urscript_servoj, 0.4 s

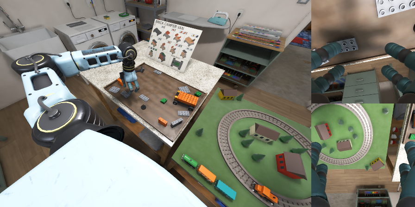R joints 131 6 -119 28 -50 116 111, 545 -165 1301, 0 0 -100, 0 100 0, 112, tips 19 -66 131, 19 66 131, -19 66 131, -19 -66 131. L joints 92 93 -96 110 -91 95 -88, 353 455 959, -15 3 -99, -27 -96 1, 54, tips 19 35 117, 19 -35 118, -19 -35 118, -19 35 118. Torso joints 715. Base. Head 40 53. Camera 110 50 1407, 46 39 -80, 64 -76 0
servoj([2.2908, 0.1063, -2.0766, 0.4939, -0.8745, 2.0184, 1.9336]) # right
rq_move(0) # right
set_thumb([0.019, -0.066, 0.131]) # right
set_index([0.019, 0.066, 0.131]) # right
set_middle([-0.019, 0.066, 0.131]) # right
set_ring([-0.019, -0.066, 0.131]) # right
servoj([1.6031, 1.6147, -1.6788, 1.9223, -1.5873, 1.6539, -1.5343]) # left
rq_move(133) # left
set_thumb([0.019, 0.035, 0.117]) # left
set_index([0.019, -0.035, 0.118]) # left
set_middle([-0.019, -0.035, 0.118]) # left
set_ring([-0.019, 0.035, 0.118]) # left
set_torso([0.715])
set_base([0.000, 0.000, 0.0000])
set_head([0.7005, 0.9187])

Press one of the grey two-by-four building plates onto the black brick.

servoj([2.2893, 0.1060, -2.0774, 0.4914, -0.8756, 2.0180, 1.9311]) # right
servoj([1.5228, 1.7110, -1.7249, 1.8291, -1.6034, 1.5745, -1.4941]) # left
rq_move(131) # left
set_thumb([0.019, 0.036, 0.118]) # left
set_base([0.000, 0.000, 0.0002])
